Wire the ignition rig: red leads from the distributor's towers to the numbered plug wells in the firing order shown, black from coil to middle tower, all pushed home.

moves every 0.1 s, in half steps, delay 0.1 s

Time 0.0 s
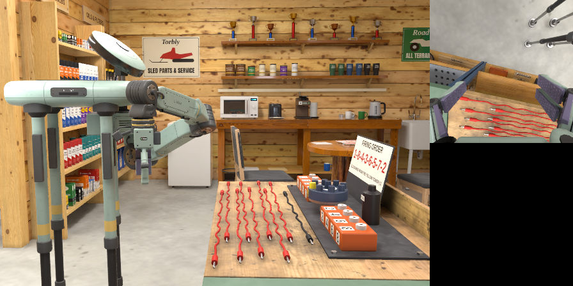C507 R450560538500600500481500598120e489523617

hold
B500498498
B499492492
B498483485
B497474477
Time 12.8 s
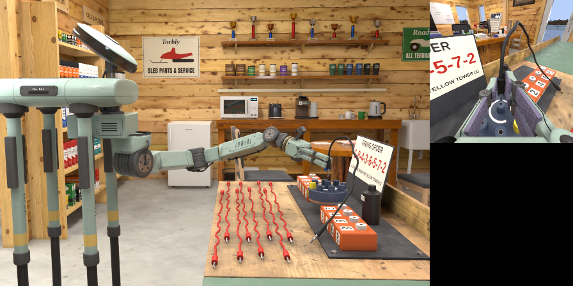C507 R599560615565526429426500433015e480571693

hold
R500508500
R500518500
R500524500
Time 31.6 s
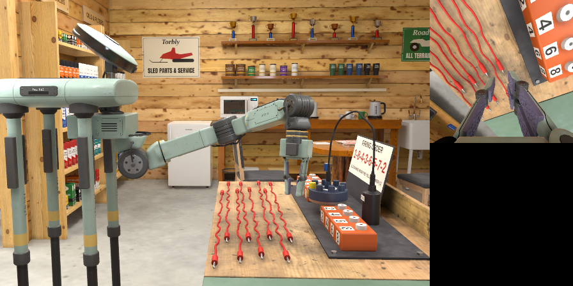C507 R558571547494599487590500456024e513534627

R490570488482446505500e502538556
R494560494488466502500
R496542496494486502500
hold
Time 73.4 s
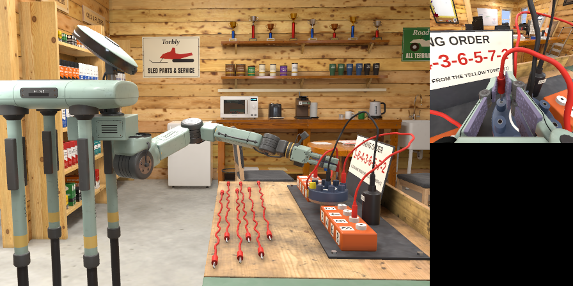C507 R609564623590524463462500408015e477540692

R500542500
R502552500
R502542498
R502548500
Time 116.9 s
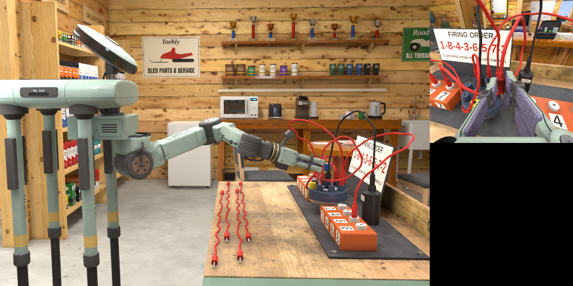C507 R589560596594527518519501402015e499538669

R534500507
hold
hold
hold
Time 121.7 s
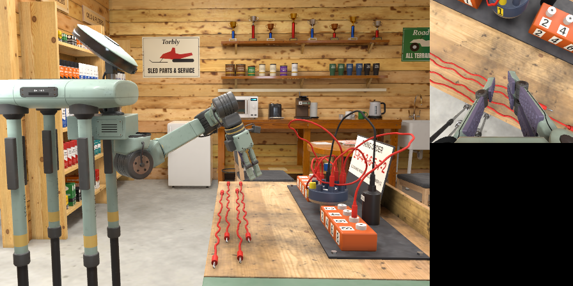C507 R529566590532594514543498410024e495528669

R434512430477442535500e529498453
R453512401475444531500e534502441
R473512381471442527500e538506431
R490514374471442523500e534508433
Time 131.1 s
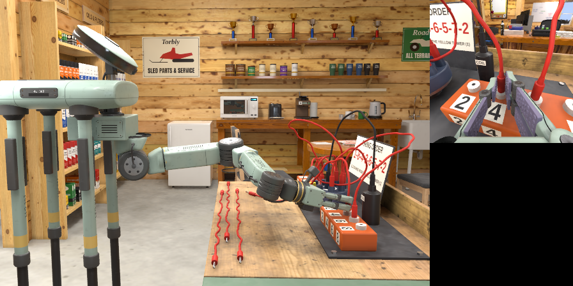C507 R599583557594526521522500402015e516554630

hold
hold
R490496498
R468486493
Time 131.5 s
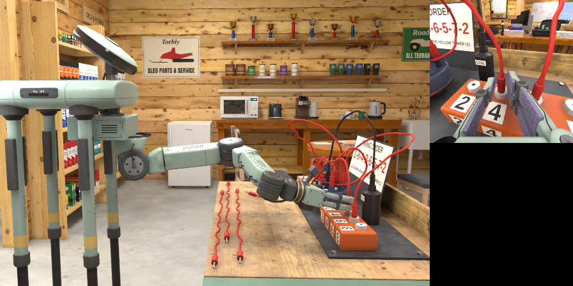C507 R599582557594526521522500402024e516554630

R440470486500504498500
R415456480502512494500
R401444477502526488500
R403434477501542480500
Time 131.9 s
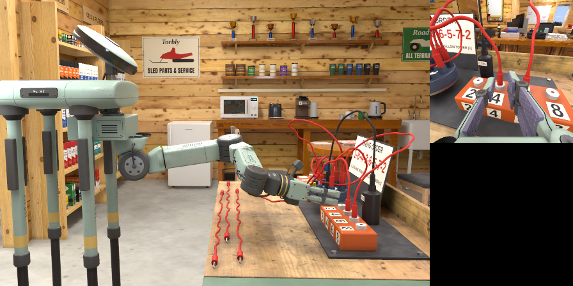C507 R585576554596524515516500401024e515551632

R405434479499558474500e467452597
R403444483497564472500e459466613
R402460485495568474500e451486617
R404476489493568478500e444504622
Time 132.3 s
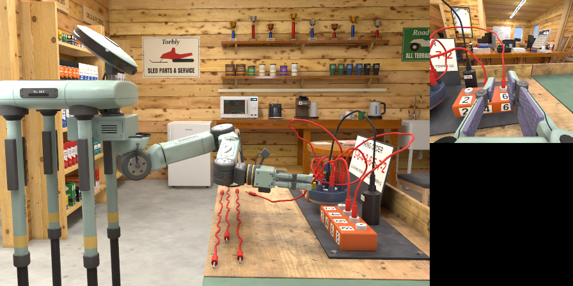C507 R565564550597506476476499403024e510543650

R402488493491570480500e434520626
R398496497492572486500e426540622
R402502499494570490500e421556616
R410506507496566494500
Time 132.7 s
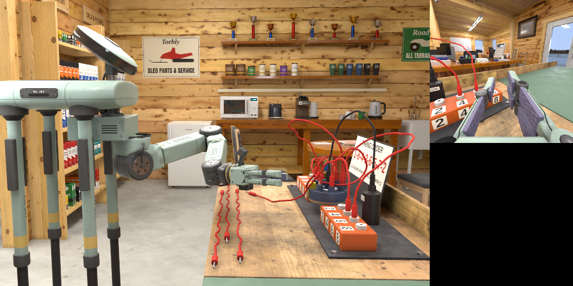C507 R545561548575494434434499425024e497546674

R419510518500564498500
R431510530504560502500
R443508540506556502500
R455510547510552502500
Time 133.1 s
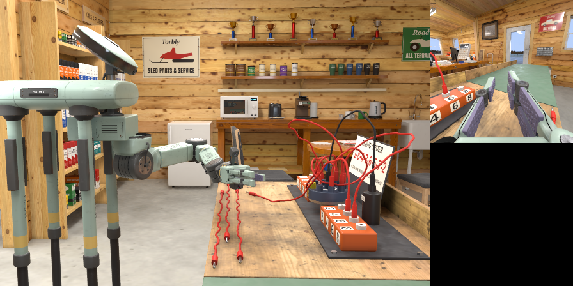C507 R531562551546493411411500454024e481560693

R466508555512552504500
R470508561518554503500
R474508565522554501500
R476508573526558499500e508488498
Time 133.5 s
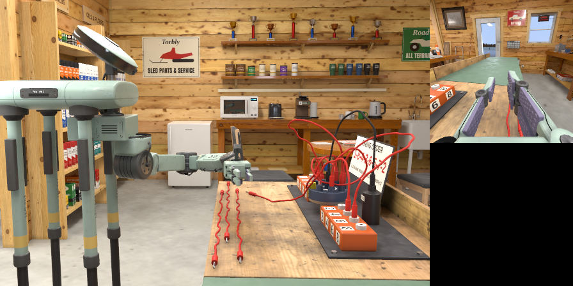C507 R523564562511501401401500489024e469575699

R478506579530560497500
R482506583534560493500
R487508588538560487500
R489506592542558483500
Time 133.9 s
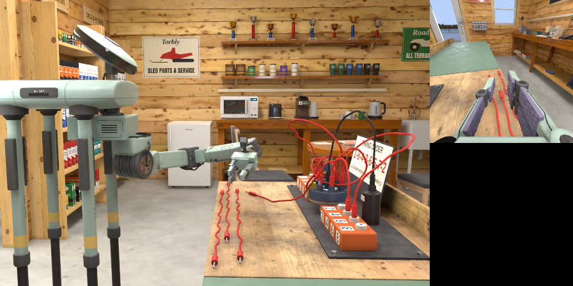C507 R518566579468525409406501533024e473570698

R493504598543556477500e537416473
R497504602543550471500e525412475
R501506614545546465500e508418484
R504506626547536459500e480424501
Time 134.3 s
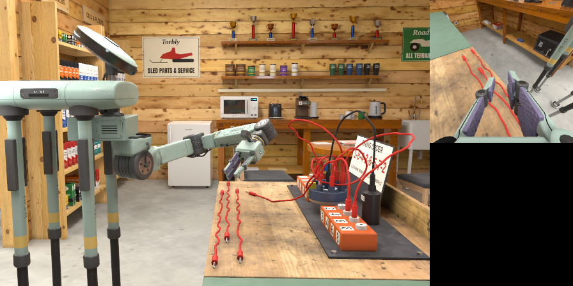C507 R516567599447556437424501565024e480554693

R508508638547522457500e452432517
R512506644547500455500e423438532
R514506644547480457500e401446539
R514506634545464463500e393450535
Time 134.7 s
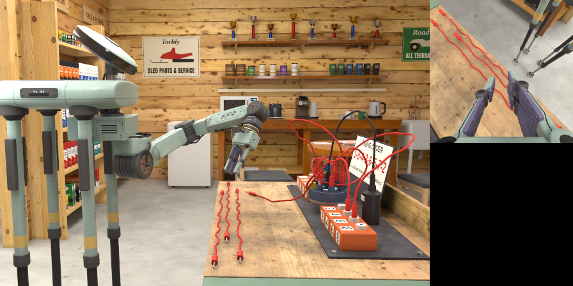C507 R518568627464586464430501572024e471541696

R515506620539452471500e399454525
R517506610537444477500
R517506600534440483500
R519508593534436487500
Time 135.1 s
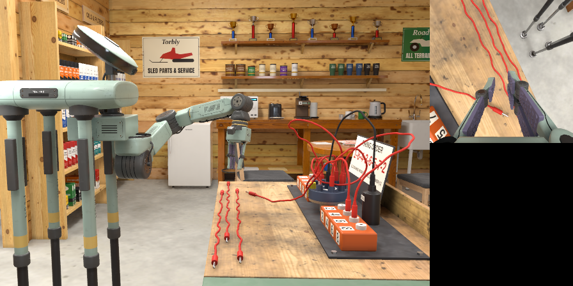C507 R521569650491598482410500544024e451532702

R523508589532436491500e470480499
R528508583532438495500e500490496
R538516577530436499500e528504495
R554524558530434503500e558498484
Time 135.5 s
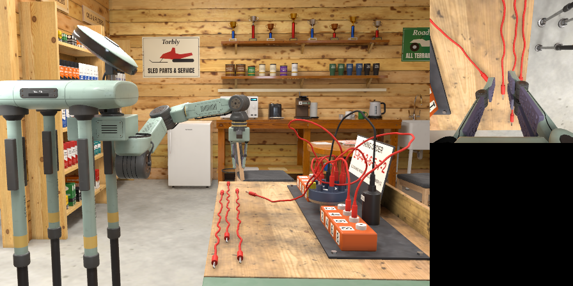C507 R525571666500600500400500506024e444527702

R563540538528434505500
R561556522526436507500
R544564513522448507500
R526560505514468506500
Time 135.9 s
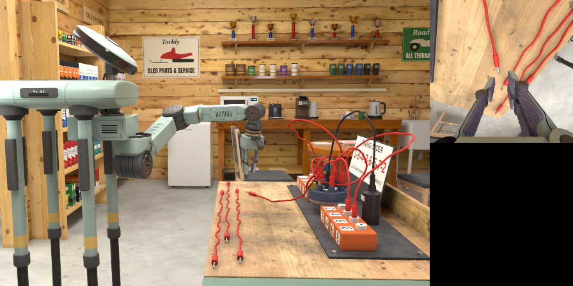C507 R538580676490598519410500456024e457526697

R512544502
R502522500
hold
R500500498
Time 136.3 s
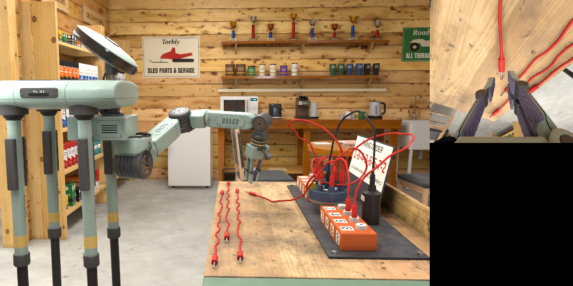C507 R540588677486597522415500448024e464528695

hold
hold
R508534488500498500500
R513564480500496500500
R511570482
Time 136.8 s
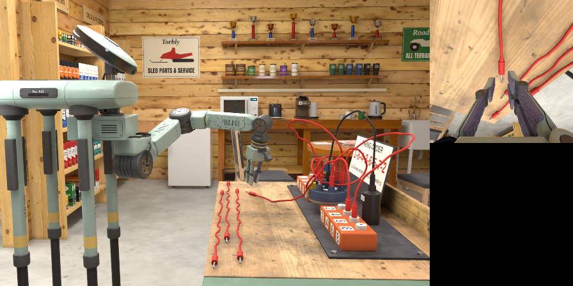C507 R541590676487597522415501447024e465529695

R506548492
R500526498
R500518500
hold
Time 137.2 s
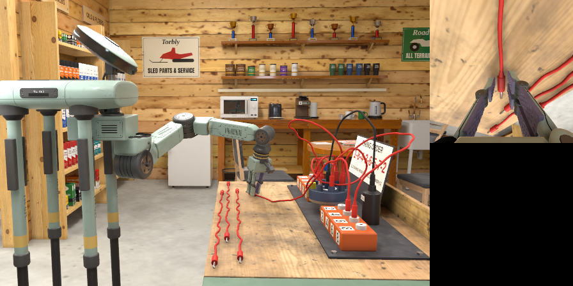C507 R542601674486597522416500446024e468534696

hold
hold
R500500500500500500476
hold
hold
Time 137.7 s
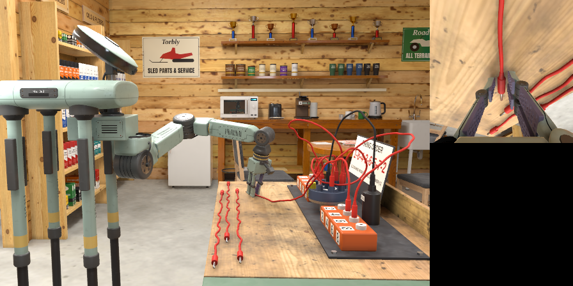C507 R542602674486597522416500446022e468535696

hold
hold
hold
hold
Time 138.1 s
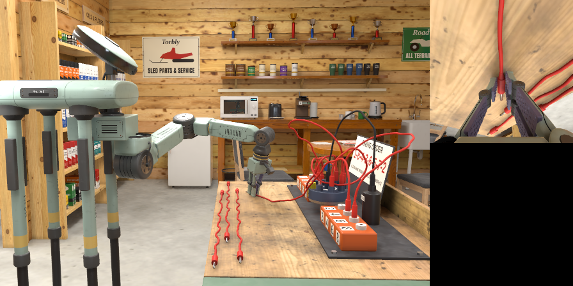C507 R542602674486597522416500446015e468535696

hold
R500486500
R502458498
R504438498492510496500
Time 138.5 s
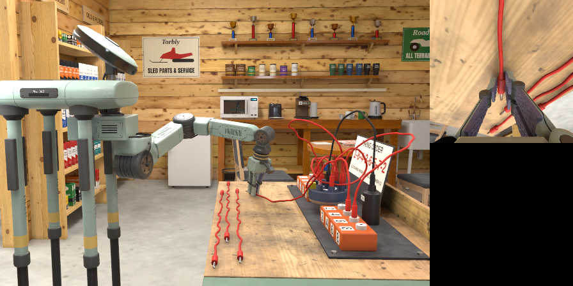C507 R542600674486597522416500446015e468534696

R508434496480526491500
R510442496468540485500
R512448492460548485500
R512452492456552487500
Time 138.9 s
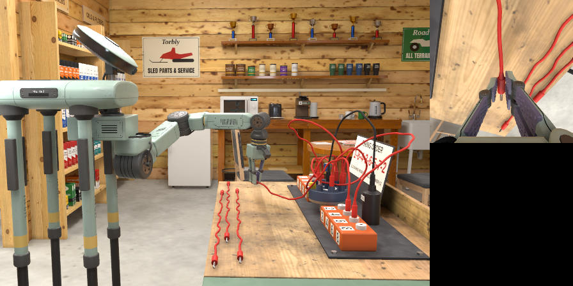C507 R544589673495599512408500460015e462532698

R516454490454550489500
R518454487448546494500
R522454483444542498500
R527454481438532502500e548528485
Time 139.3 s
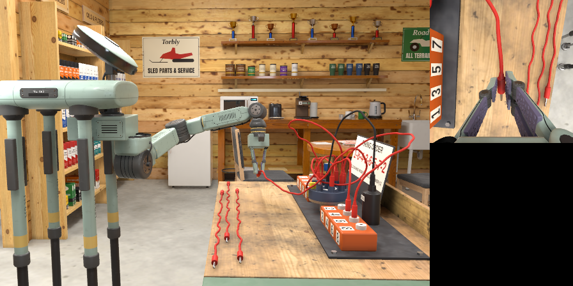C507 R547577670500596473400500499015e460541702

R535450477434518504500e559522476
R545450473436496504500
R557454466440476502500
R565460464448456500500
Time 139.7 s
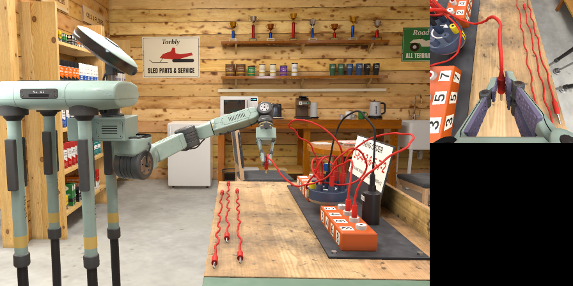C507 R555567666496575434400500506015e471547698

R573462460460444495500
R583468452468438493500
R600472433472434491500
R606486421470438487500
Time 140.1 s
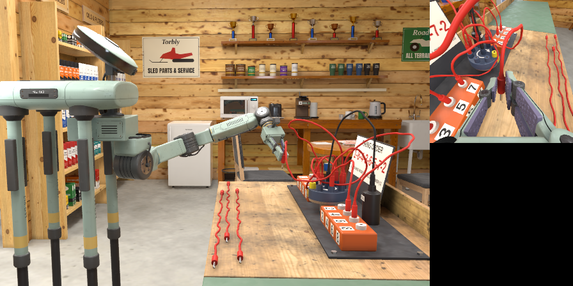C507 R571560657527554420405500468015e470555700

R601500411465442481500
R591512411465452479500
R580512416473466481500
R566508424486482486500
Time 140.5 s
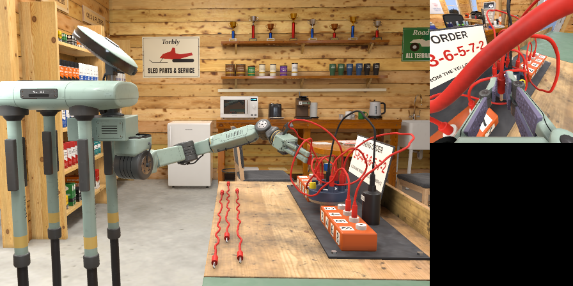C507 R591560640560532426423499437015e468564701

R550506439494492494500
R531504461
hold
hold
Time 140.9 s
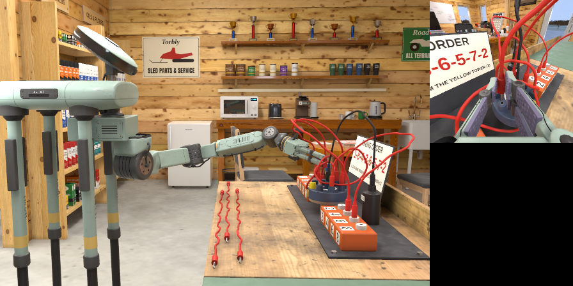C507 R600561629565526429426499432015e475567697

hold
R500500496
hold
R500504496
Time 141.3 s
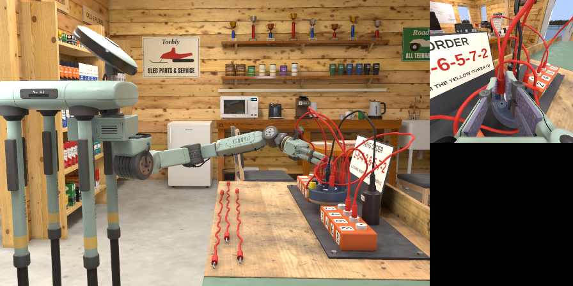C507 R600561629565526429426500432015e475567697

R500510494
R500514492
R500512494
R500514498
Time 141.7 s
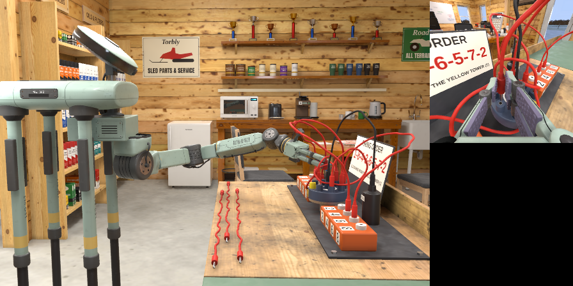C507 R600563628565526429426500432015e476567696

R500520500
R502530500
R502536500
R502552500
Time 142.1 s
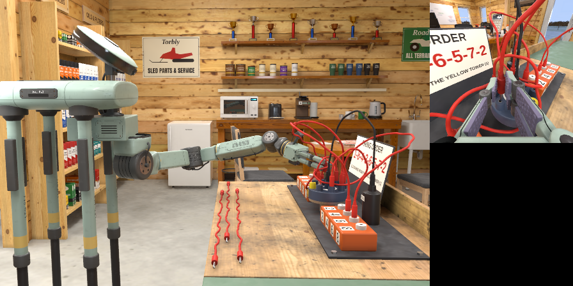C507 R600565628566524429427500432015e475570697

R504566498
R506578496
R508564492
R502550494
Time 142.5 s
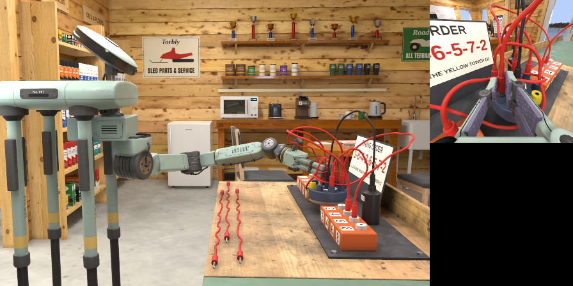C507 R600571629567523429427501432015e474575697

R504544494504502506500
R504532494
R504520494
R504508494
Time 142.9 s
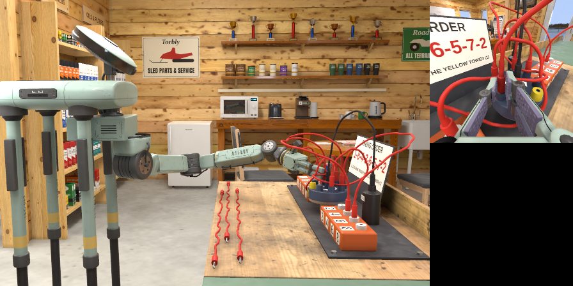C507 R600573629567522429427500432015e474577696

R504496494
R502490494
R502488494
hold
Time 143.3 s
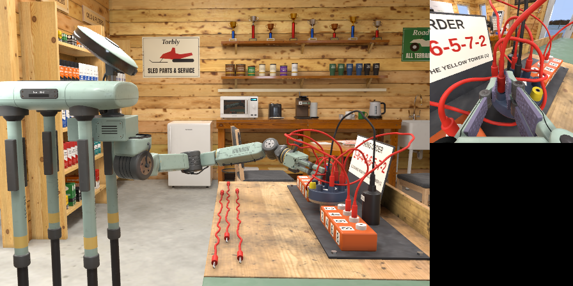C507 R600573629565526429427500432015e474574697

hold
hold
R500498500500500500500
hold
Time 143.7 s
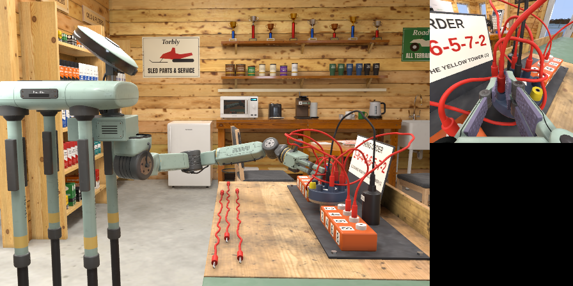C507 R600573629565527429426500432015e474573697

hold
hold
R500500500
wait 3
R500500500500500500510
hold
hold
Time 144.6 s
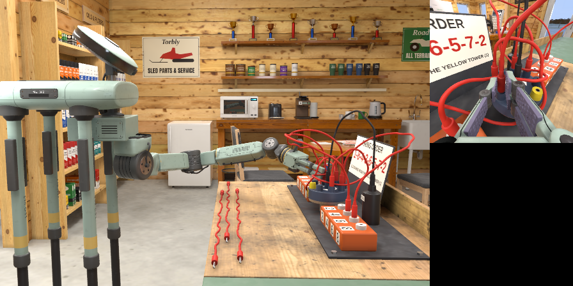C507 R600573629565527429426500432015e474573697

hold
R498500504
R483488519498500498500
R463476537500502498500
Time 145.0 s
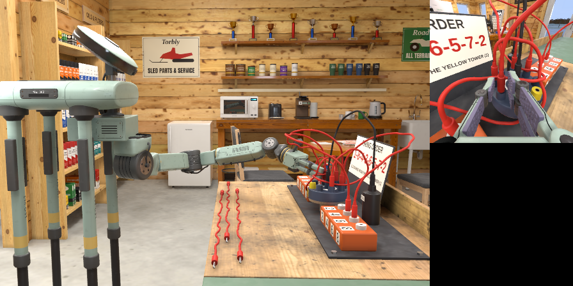C507 R599572629565527429426500432025e474573697

R438466564506506504500
R418462582514514512500
R401464589527528521500
R388470579539538527500
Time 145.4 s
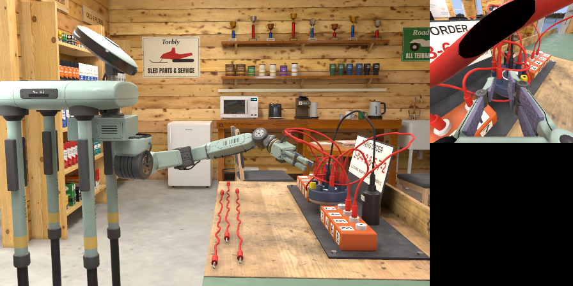C507 R586566643560534427422501437025e465571702

R372482560549544531500
R363496538553542528500
R357506524555540524500e456414505
R350512518557542522500e444418504
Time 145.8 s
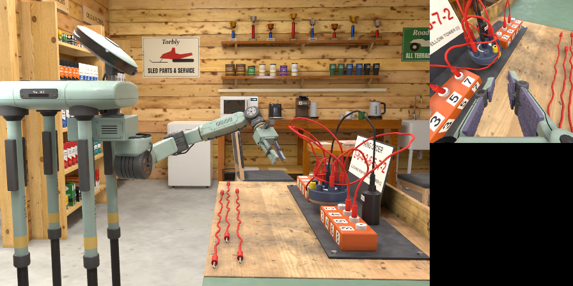C507 R560563654530567432408502461025e458554705

R349516522559542518500e438426502
R355520534558544514500e434436500
R380520566560540510500
R409522597564534508500
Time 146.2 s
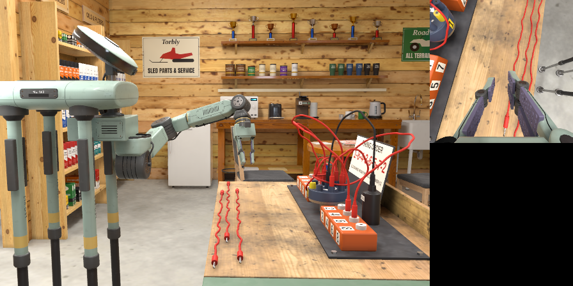C507 R530567660506591460401502490025e445539706

R459528619568524504500
R498540630572514502500
R519564603564506500500
R522582563552502498500
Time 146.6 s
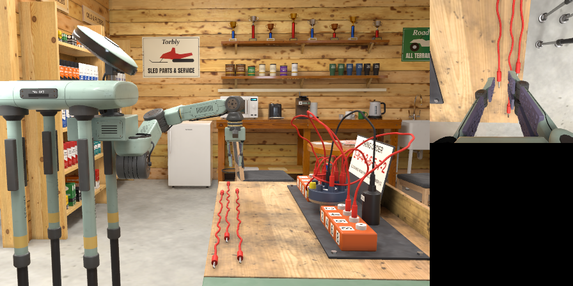C507 R523573684501600505400501504025e437530704

R515580532536500499500
R508558512518500499500
R504532504
hold
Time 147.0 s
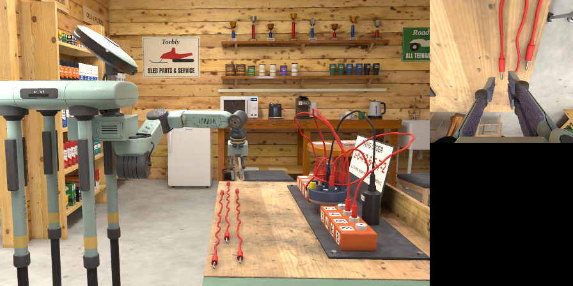C507 R525588690501597525400500505025e439530704

hold
R500500498
hold
R500506498
R498532488502500500500
